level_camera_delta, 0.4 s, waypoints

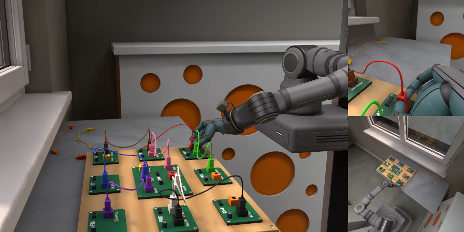R 46 299 980, -69 71 -11, -24 -8 97, 3, tips 19 28 89, 15 49 91, 5 38 53. Base. Camera 1133, 0 22 98, 100 1 0

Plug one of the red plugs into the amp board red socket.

R500502499500500500497t499502499i501496498m500499501 B500500500
